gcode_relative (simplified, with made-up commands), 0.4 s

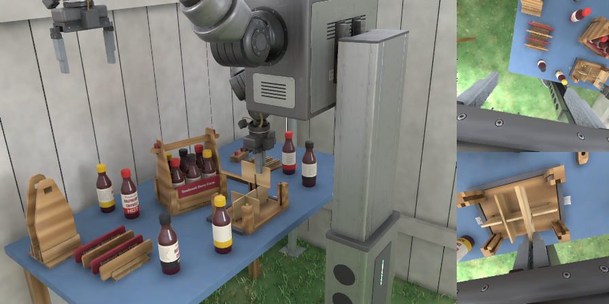R 250 -31 157, 0 0 -100, 0 -100 0, 4. L 358 450 573, 0 0 -100, 0 -100 0, 110. Base. Camera -541 1003 741, 62 -69 -37, -76 -65 -5

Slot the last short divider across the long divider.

T1 G91 G1 X-1.1 Y-0.6 Z-10.2 A0.0 B0.0 C0.0 S0.0
